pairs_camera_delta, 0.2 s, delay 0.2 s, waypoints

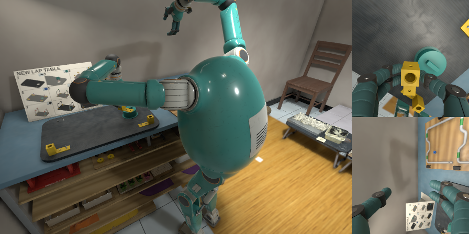R -42 -490 1003, -41 17 90, 34 94 -2, 69, tips 0 -44 145, 12 43 147, -12 43 147. L -306 -75 1043, 1 85 53, 41 -49 77, 23, tips 0 21 144, 12 -20 146, -12 -20 146. Base. Camera 1466, -1 -84 -54

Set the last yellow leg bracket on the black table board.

R: position x=+0 y=+0 z=+0 rotation rx=-0.2 ry=+0.3 rz=-0.2 grip=+1 thumb thumb_x=+0 thumb_y=+0 thumb_z=+0 index index_x=+0 index_y=+0 index_z=+0 middle middle_x=+0 middle_y=+0 middle_z=+0 | L: position x=-99 y=+31 z=-45 rotation rx=-0.5 ry=-27.2 rz=-17.0 grip=-15 thumb thumb_x=+0 thumb_y=-30 thumb_z=-15 index index_x=+0 index_y=+25 index_z=-11 middle middle_x=+0 middle_y=+24 middle_z=-10 | base forward=+0 left=+0 turn_left=+0.0
